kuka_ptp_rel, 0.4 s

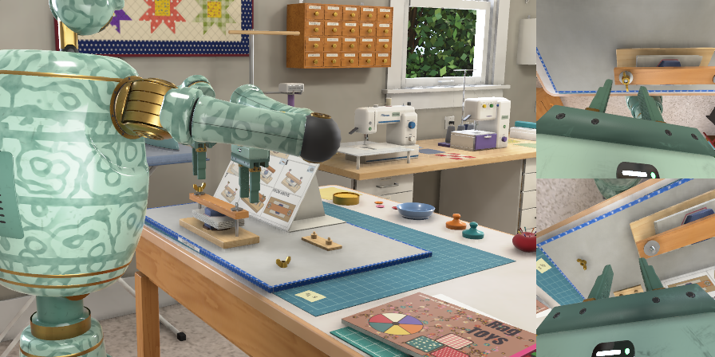R joints 74 65 -67 135 127 -121 -40, 344 -257 147, 0 1 -100, 51 86 1, 46. L joints 82 6 -72 90 -155 134 173, 443 -23 158, 1 1 -100, -61 -80 -1, 46. Torso joints 356. Base. Camera -866 -1137 484, 81 55 -20, 57 -82 1

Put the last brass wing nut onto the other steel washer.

R: PTP_REL {A1 -13.82, A2 20.12, A3 3.47, A4 2.08, A5 -13.29, A6 18.80, A7 -20.20}
L: PTP_REL {A1 0.03, A2 -0.17, A3 0.00, A4 -0.01, A5 -0.05, A6 0.08, A7 0.10}
